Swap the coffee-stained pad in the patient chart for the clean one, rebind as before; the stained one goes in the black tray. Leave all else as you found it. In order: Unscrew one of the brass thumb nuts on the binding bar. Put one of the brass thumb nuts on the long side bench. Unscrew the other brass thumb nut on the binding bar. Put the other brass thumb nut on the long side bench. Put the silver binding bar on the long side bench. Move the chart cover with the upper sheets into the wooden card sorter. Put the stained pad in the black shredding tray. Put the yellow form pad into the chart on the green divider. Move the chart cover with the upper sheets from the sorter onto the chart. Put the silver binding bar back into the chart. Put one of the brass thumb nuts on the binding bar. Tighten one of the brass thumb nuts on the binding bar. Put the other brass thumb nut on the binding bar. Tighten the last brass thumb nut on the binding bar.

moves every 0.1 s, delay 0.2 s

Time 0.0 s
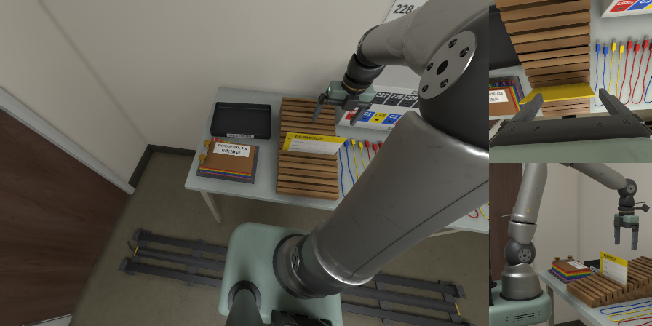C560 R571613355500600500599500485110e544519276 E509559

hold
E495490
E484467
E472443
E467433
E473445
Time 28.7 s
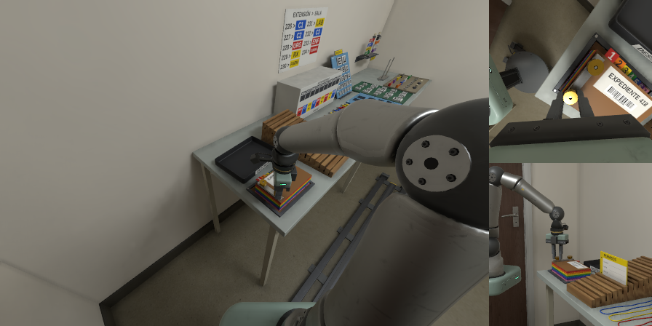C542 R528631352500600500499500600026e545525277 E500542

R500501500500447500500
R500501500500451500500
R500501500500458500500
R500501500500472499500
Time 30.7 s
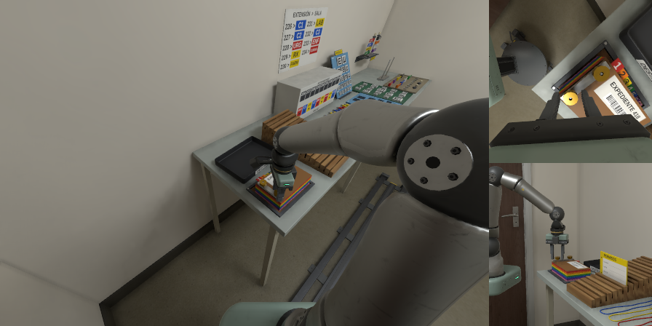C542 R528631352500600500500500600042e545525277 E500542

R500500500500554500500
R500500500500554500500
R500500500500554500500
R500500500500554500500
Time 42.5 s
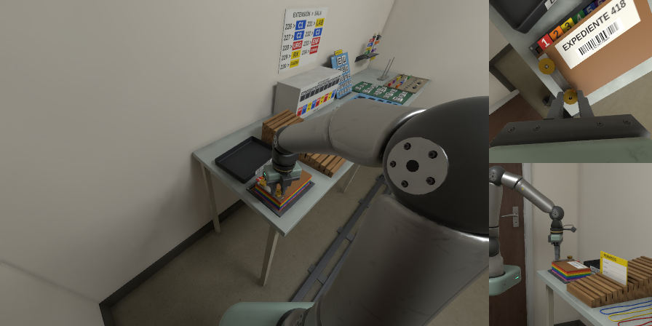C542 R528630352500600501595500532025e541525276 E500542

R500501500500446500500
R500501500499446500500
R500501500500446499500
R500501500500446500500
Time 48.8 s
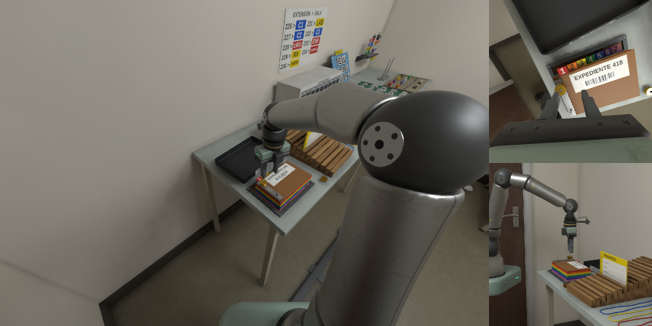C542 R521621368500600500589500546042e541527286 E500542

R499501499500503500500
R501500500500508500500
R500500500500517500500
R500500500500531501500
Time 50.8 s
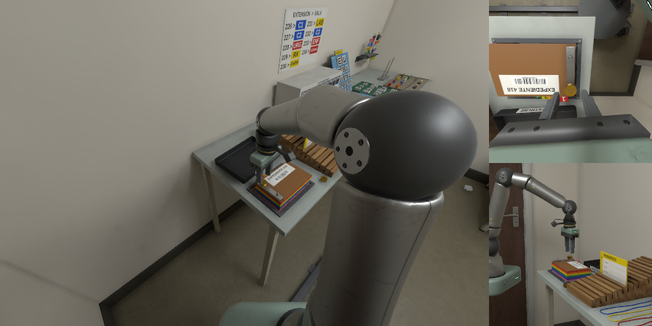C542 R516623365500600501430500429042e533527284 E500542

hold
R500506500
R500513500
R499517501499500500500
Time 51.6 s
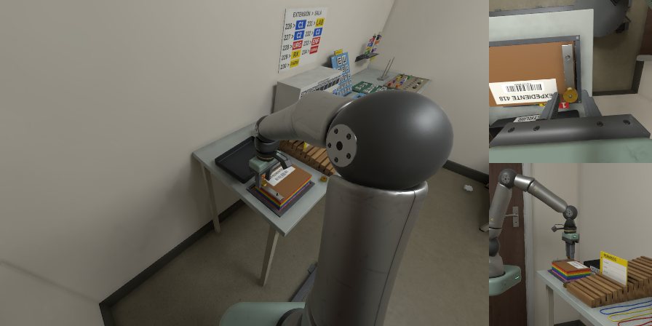C542 R516630366500600500428500431042e533528288 E500542

R500500501500500500460
R500500500500500500460
R500500500500500500467
hold
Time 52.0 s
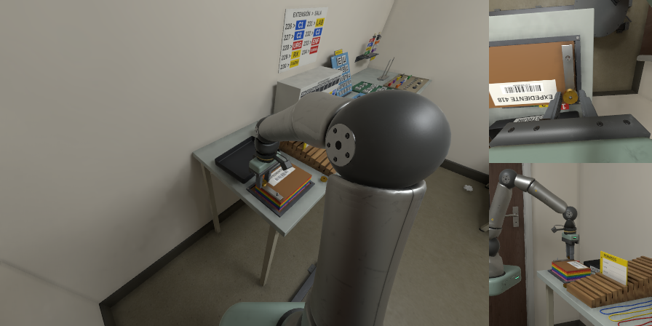C542 R516631366500600500428500431027e533528289 E500542

R500500500500499500500
R500500500500492500500
R500500500500483500500
R500500500500468500500
R500500500500455500500e508500501
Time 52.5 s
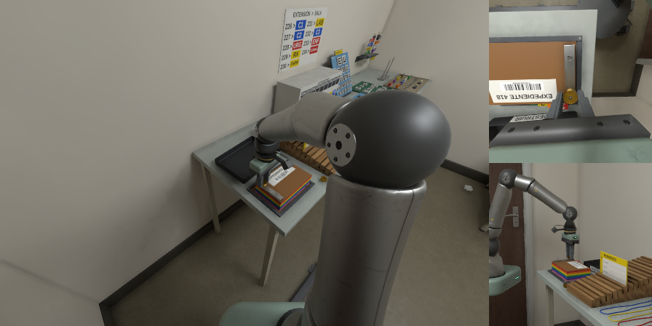C542 R516631366500600500433500425027e533528289 E500542

R500500500500450500500
R500500500500447500500
R500500500500445501500
R500500501500445501500
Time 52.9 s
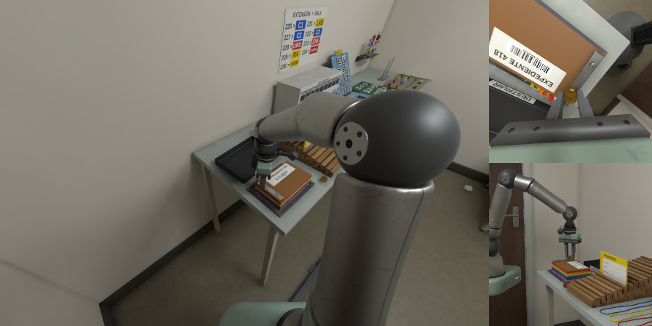C542 R516631365500600500495500400025e535528289 E500542

R500500501500445500500
R500500501500445500500
R500500501500446500500
R500500501500446500500e510501503
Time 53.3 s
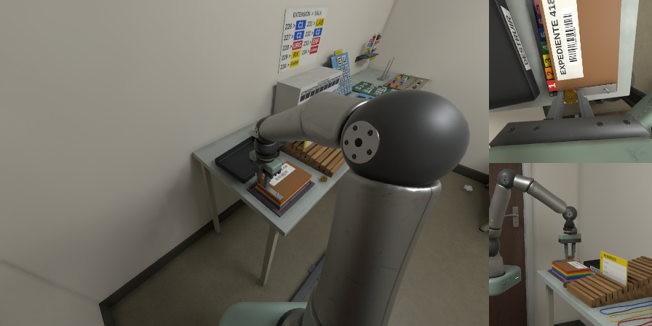C542 R516631365500600500571500430025e538528289 E500542

R500500501500446500500
R500500501500445500500
R500500501500445500500
R499500501500446500500
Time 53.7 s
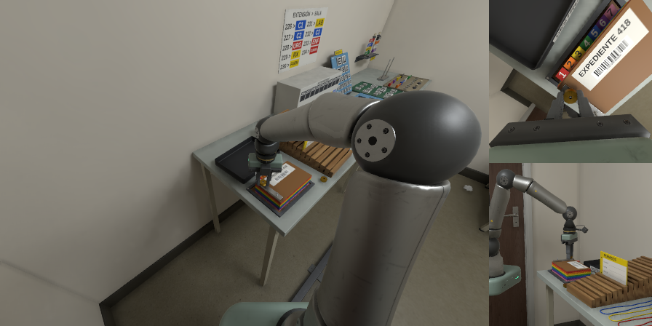C542 R516631365500600500600500505025e541529290 E500542

R499500501500446500500
R499501501500445500500
R499501501500445500500e514504505
R499501500500446500500
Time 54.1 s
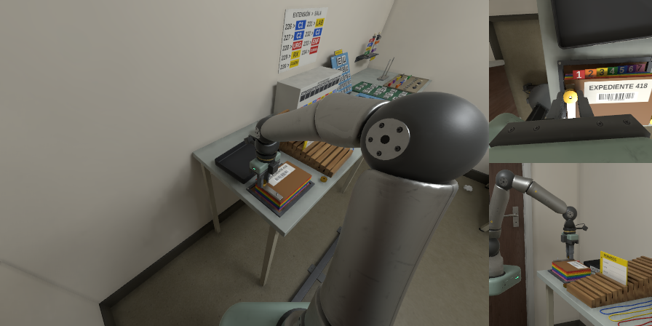C542 R516631365500600500563500578025e545530291 E500542

R499501500500446501500
R499501500500445500500
R499501500500445500500
R499501499500446501500e520508507
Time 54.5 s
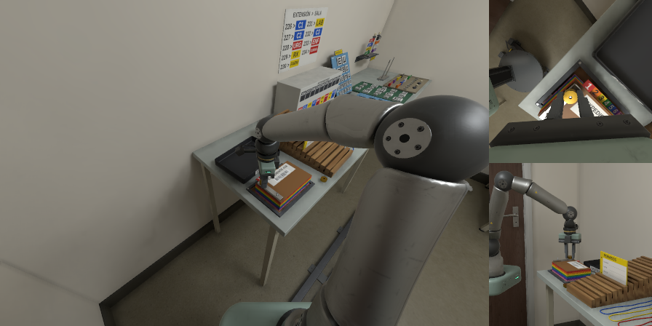C542 R516631366500600500485500599025e551531293 E500542

R499501499500446500500
R499501499500446500500
R499501499499451501500
R499501499499458500500
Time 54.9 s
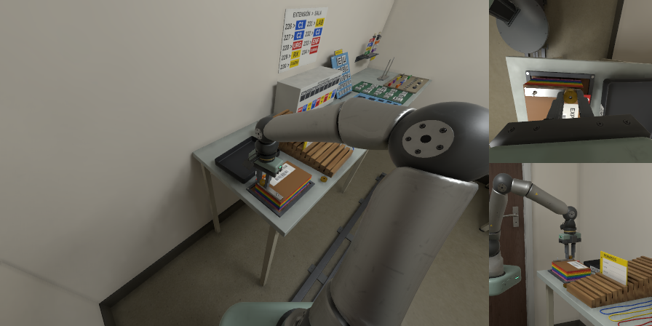C542 R516631366500600500423500563025e559534295 E500542

R499501499500472500500
R500501499500486500517
hold
hold
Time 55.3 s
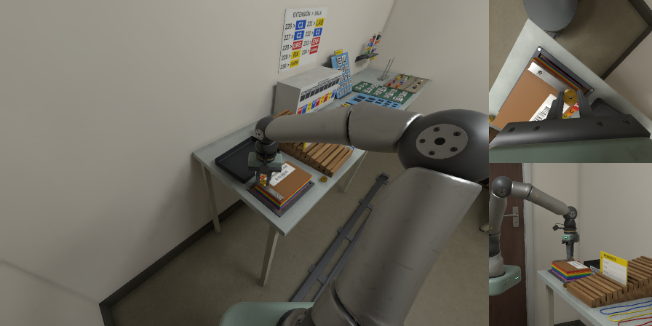C542 R516631366500600500400500505031e566538298 E500542

hold
hold
R500500500499507500500
R500500500500517500500
R499500500500531500500
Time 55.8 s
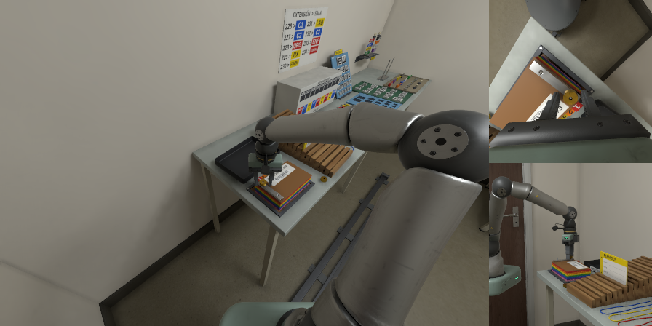C542 R516631365500600500400500504042e566538298 E500542

R500500500500544500500
R500500501500551500500e483491493
R500499500500553500500
R500500500500554500500
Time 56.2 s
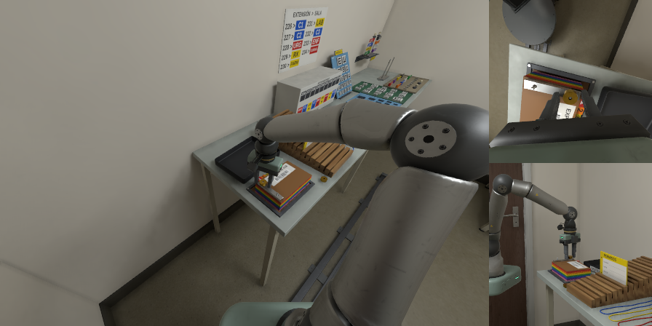C542 R516631365500600500412500547042e560535296 E500542

R500500500500554500500
R500500500500554500500
R500500500500554500500
R500500500500553500500
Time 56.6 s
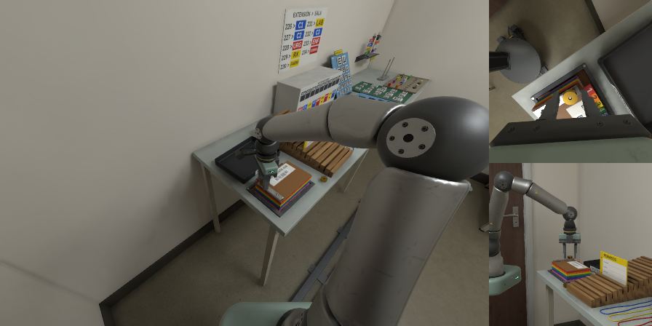C542 R516631366500600500485500599042e552532293 E500542

R500500500500554500500
R500500500500554500500
R500500500500554500500
R500500500499554500500e494499499
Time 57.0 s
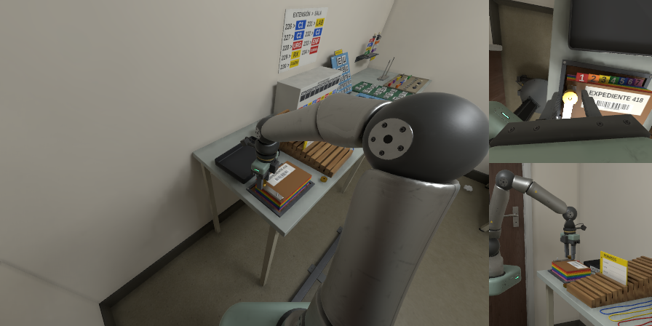C542 R516631366500600500563500577042e546530291 E500542

R500500499499554500500
R500500500500554500500
R499499500500553500500
R500500500500554500500
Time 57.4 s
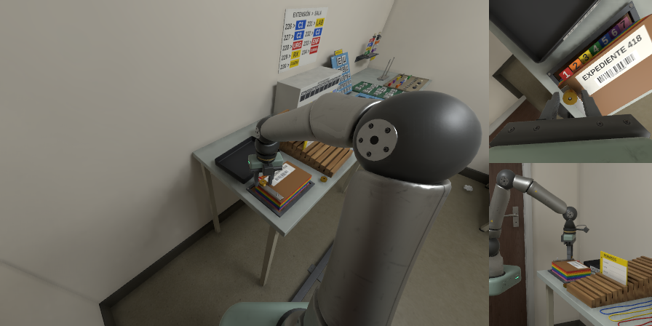C542 R516631365500600500600500505042e542529291 E500542

R500500500500554500500
R500500500500554500500
R501500500500554500500
R500500500500554500500
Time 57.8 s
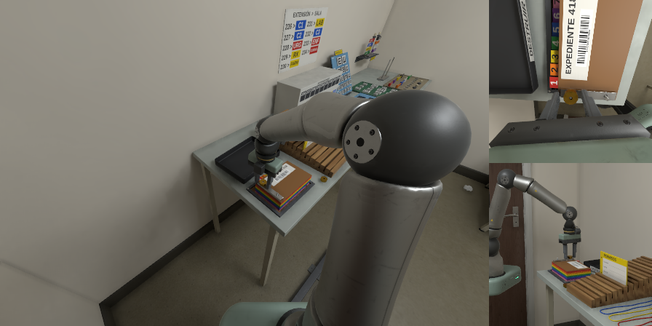C542 R516631365500600500571500429042e538529290 E500542

R500500500500554500500
R500500500500554500500
R500500500500553500500e498500500
R500500500500548500500
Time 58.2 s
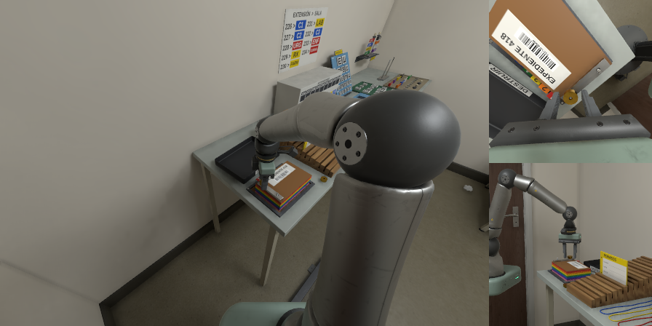C542 R516631365500600500506500400042e535528289 E500542

R500500500500541500500
R499500500500527500500
R500499500500514500500
R500499500500506500500
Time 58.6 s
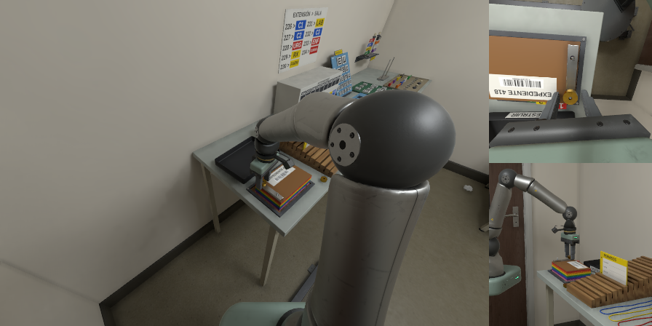C542 R516631365500600500433500425042e534528289 E500542

hold
hold
R500500500500499500460
R500500500500499500460
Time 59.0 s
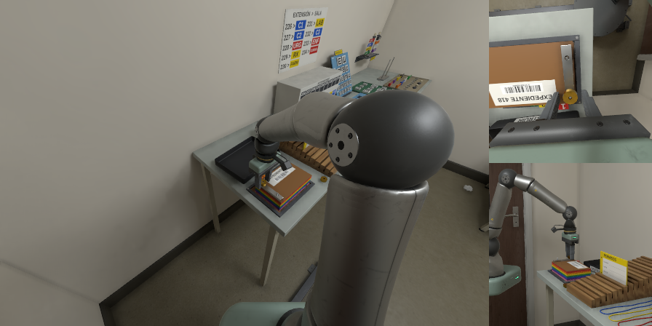C542 R516631365500600500427500431042e533528288 E500542

R500500500500500500460
R500500500500500500490
R500500500500499500490
R500500500500492500490
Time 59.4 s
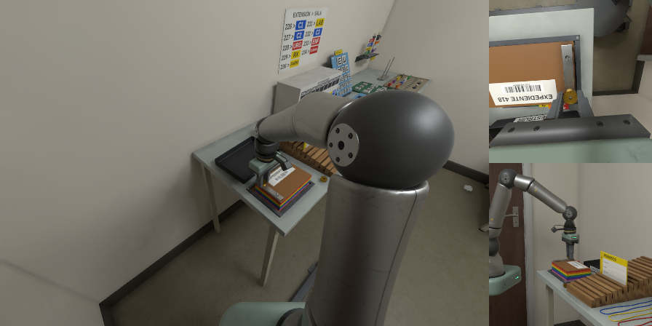C542 R516631365500600500428500431025e533528288 E500542

R500500500500483500500
R500500500500469500500
R500500500500456500500
R500500500500449500500
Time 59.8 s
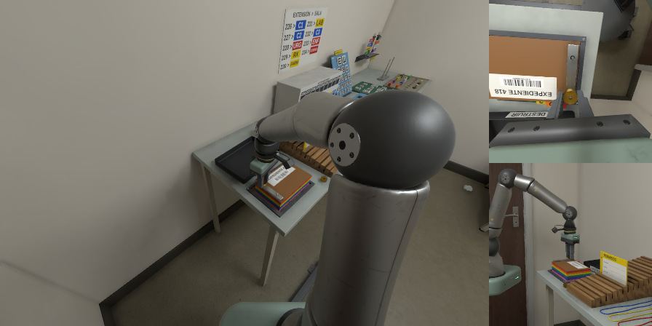C542 R516631365500600500442500418025e534528288 E500542

R501500500500447500500
R501500501500446500500
R501500501500445500500
R500500501500445500500
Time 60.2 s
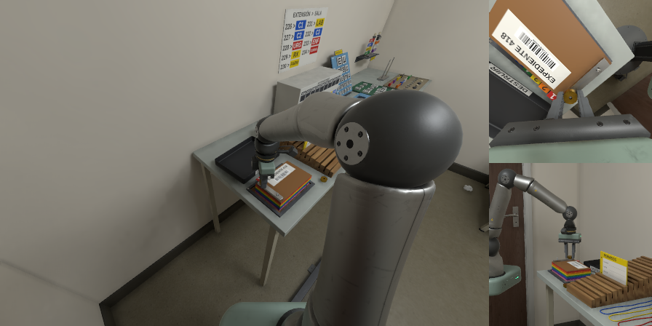C542 R516631365500600500516500401025e536528289 E500542

R500500501500446500500e509501502
R500500501500446500500
R500500501500446500500
R500500501500446500500
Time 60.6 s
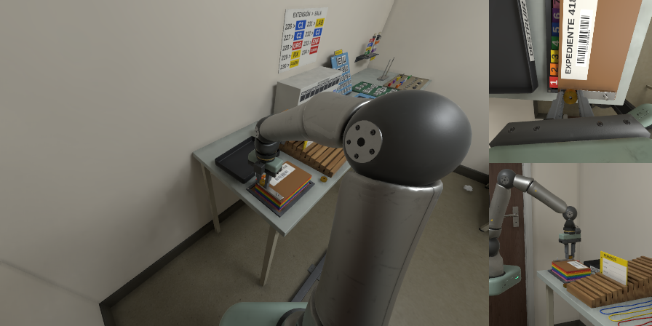C542 R516631365500600500584500446025e538529290 E500542

R500501501500446500500
R500501501500446500500
R500501501500446501500e512502502
R500501501500445501500
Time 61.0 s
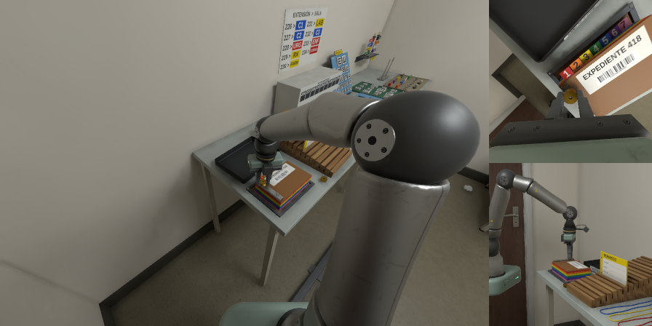C542 R516631365500600499597500526025e542529291 E500542

R500501501500445500500
R500501501500446500500
R500501500500446501500
R500501500500446501500e516504505
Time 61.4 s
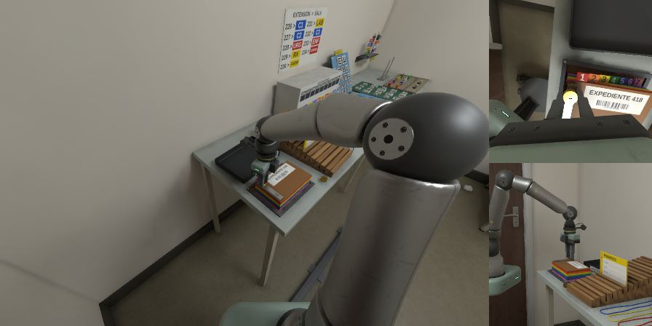C542 R516631365500600500545500589025e546530291 E500542

R500501500500446500500
R500501500500446500500
R500501500500445500500
R500501500500446500500e521509507
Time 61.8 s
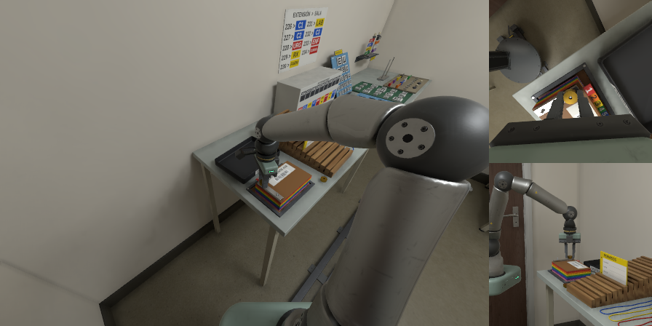C542 R516631365500600500465500593025e552532293 E500542

R500501500500447500500
R500501500500451500500
R500501500500458500500
R500501500500473500500
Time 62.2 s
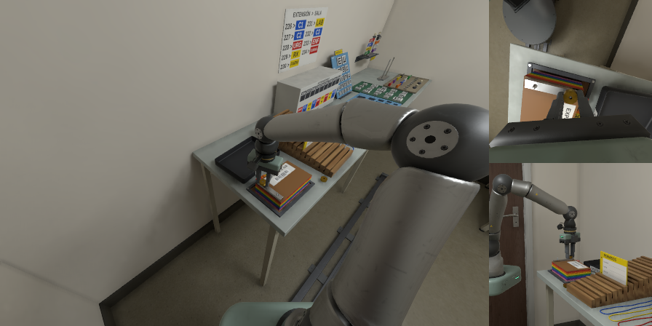C542 R516631366500600500411500546025e560535296 E500542

R500501500500486500517
hold
hold
hold
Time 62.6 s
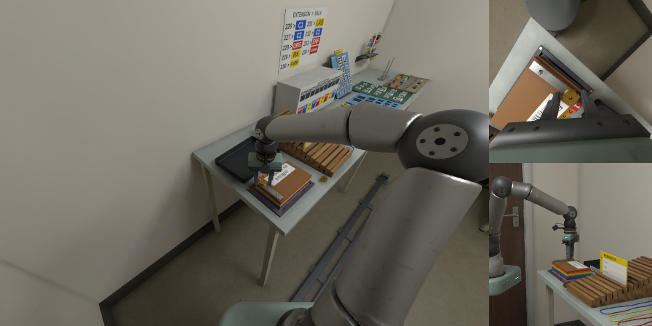C542 R516631366500600500400500502042e566538298 E500542

R500500500500501500500
R500500500500508500500
R500500500500517500500
R500500500500531500500
R500500500500544500500
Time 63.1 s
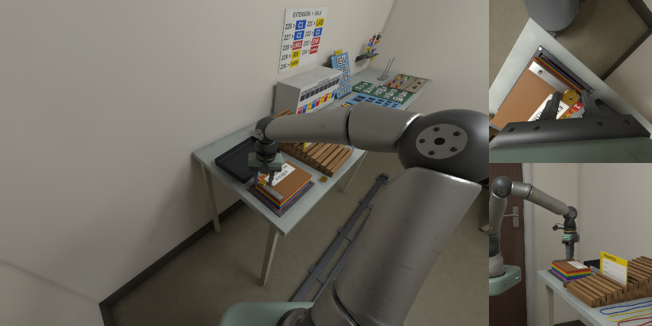C542 R516631366500600500400500508042e565537298 E500542

R499500499500550500500
R500500500500553500500
R500500500500554500500
R500500500500554500500
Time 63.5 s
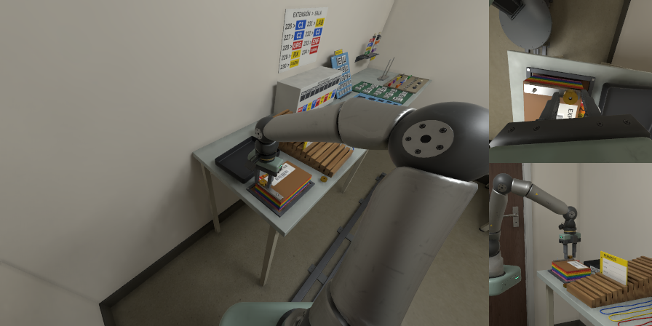C542 R516631365500600500423500564042e558534295 E500542

R500499500500554500500
R500499500500553500500
R500500500500553500500e491497498
R500500500500554500500
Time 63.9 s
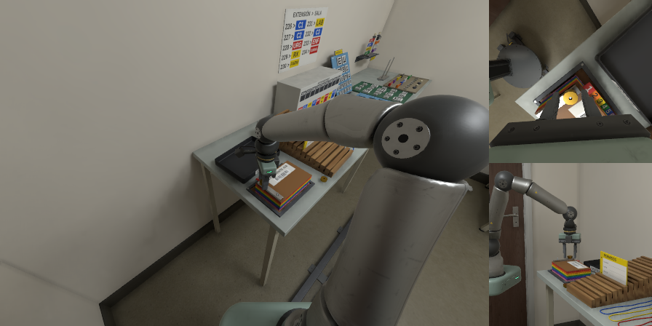C542 R516631365500600500496500600042e550531292 E500542

R500500500500554500500
R500500500500554500500
R500500500500554500500
R500500500499554500500
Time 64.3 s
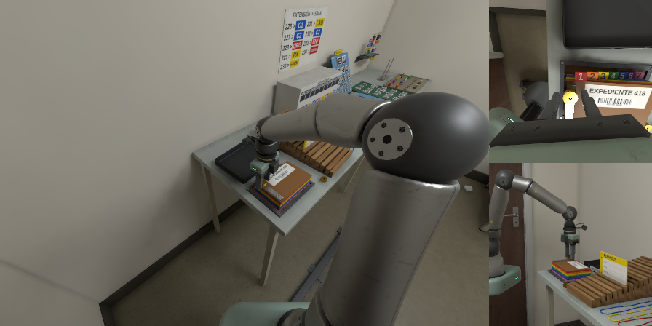C542 R516631365500600500571500571042e545530291 E500542

R500500500499554500500
R500500500500554500500
R500500500500554500500
R500500500500554500500
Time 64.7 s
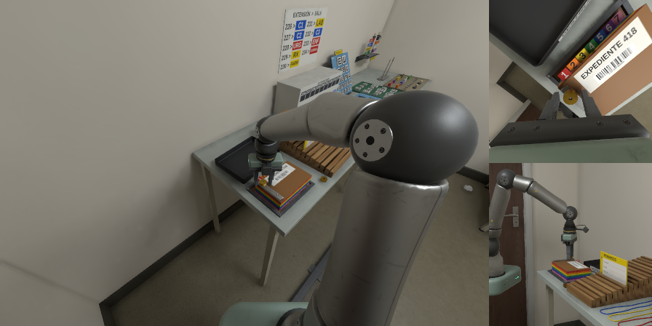C542 R516631365500600499600500495042e541529290 E500542

R500500500500553500500
R500500500500554500500
R500500500500554500500e497500499
R500500500500554500500
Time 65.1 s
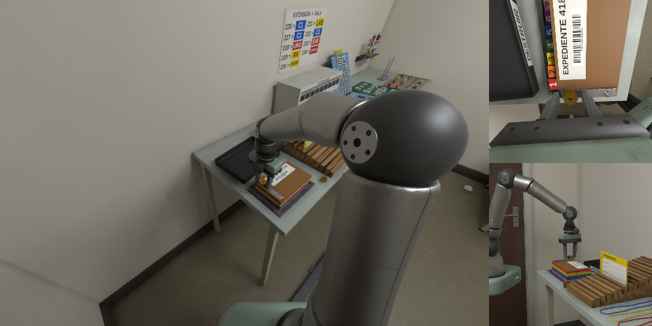C542 R516631366500600500571500430042e537528289 E500542

R500500500500554500500
R499500500500553500500
R500500500500548500500
R500500500500542500500
